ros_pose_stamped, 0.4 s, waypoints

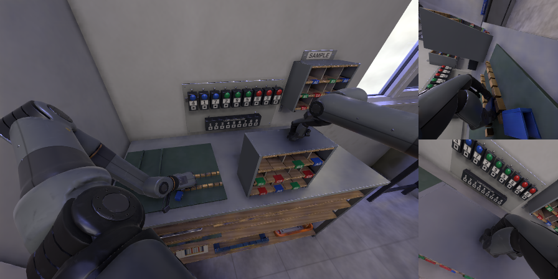R 687 35 280, -14 -7 -99, 76 63 -16, 0, tips 37 65 99, 25 45 63, 6 40 65, -13 37 59. L 395 392 30, 40 41 -82, -81 58 -11, 6, tips 16 -32 123, 25 -63 125, 6 -44 64, -13 -41 57. Base. Head 37 38. Camera 112 51 644, 63 47 -61, 60 -80 0
right_pose: {position: {x: 0.6873, y: 0.0346, z: 0.2799}, orientation: {x: -0.423, y: -0.902, z: 0.063, w: 0.049}}
right_gripper: {position: 0.0000}
right_thumb: {thumb_x: 0.0367, thumb_y: 0.0649, thumb_z: 0.0994}
right_index: {index_x: 0.0250, index_y: 0.0448, index_z: 0.0628}
right_middle: {middle_x: 0.0056, middle_y: 0.0402, middle_z: 0.0648}
right_ring: {ring_x: -0.0130, ring_y: 0.0375, ring_z: 0.0593}
left_pose: {position: {x: 0.3946, y: 0.3916, z: 0.0302}, orientation: {x: -0.452, y: 0.840, z: 0.088, w: 0.287}}
left_gripper: {position: 0.0058}
left_thumb: {thumb_x: 0.0157, thumb_y: -0.0316, thumb_z: 0.1229}
left_index: {index_x: 0.0250, index_y: -0.0635, index_z: 0.1245}
left_middle: {middle_x: 0.0056, middle_y: -0.0443, middle_z: 0.0640}
left_ring: {ring_x: -0.0134, ring_y: -0.0414, ring_z: 0.0569}
base: {forward: 0.0000, left: 0.0000, turn_left: 0.000}
head: {pan: 0.641, tilt: 0.663}

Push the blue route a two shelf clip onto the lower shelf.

right_pose: {position: {x: 0.6867, y: 0.0307, z: 0.2531}, orientation: {x: -0.422, y: -0.901, z: 0.090, w: 0.053}}
right_thumb: {thumb_x: 0.0357, thumb_y: 0.0488, thumb_z: 0.1152}
right_index: {index_x: 0.0250, index_y: 0.0450, index_z: 0.0622}
right_middle: {middle_x: 0.0056, middle_y: 0.0399, middle_z: 0.0649}
right_ring: {ring_x: -0.0134, ring_y: 0.0375, ring_z: 0.0598}
left_pose: {position: {x: 0.3991, y: 0.3926, z: 0.0320}, orientation: {x: -0.452, y: 0.841, z: 0.090, w: 0.284}}
left_gripper: {position: 0.0000}
left_thumb: {thumb_x: 0.0185, thumb_y: -0.0437, thumb_z: 0.1197}
left_index: {index_x: 0.0240, index_y: -0.0507, index_z: 0.1205}
left_middle: {middle_x: 0.0056, middle_y: -0.0454, middle_z: 0.0630}
left_ring: {ring_x: -0.0134, ring_y: -0.0434, ring_z: 0.0559}
